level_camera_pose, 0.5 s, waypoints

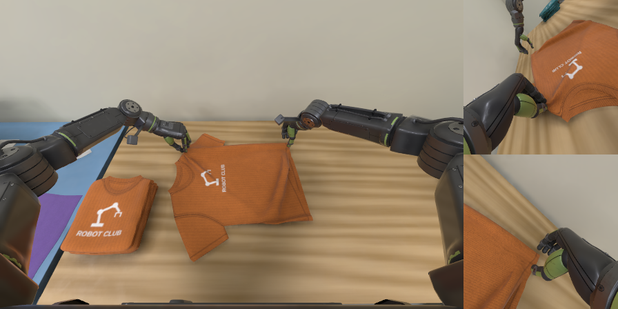R 229 542 530, 2 100 -7, -10 7 99, 36, tips 15 21 125, 20 72 126, 4 72 125, -13 72 122, -27 75 109. L -185 529 466, 17 98 2, -98 18 -13, 0, tips 13 -38 125, 18 -51 126, 3 -48 126, -12 -47 121, -27 -49 109. Base. Head 0 50. Camera 592, 0 77 64, 100 0 0
R557636382502600493490507599036t500500500i500500500m500500500r500500500l500500500 L454632366517598502402518487000t500500500i500500500m500500500r500500500l500500500 B500500500 E500500

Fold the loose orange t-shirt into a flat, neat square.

R556642385502600493493507600036r501500500 L454632367t504471487i501517493m502508495l500499500
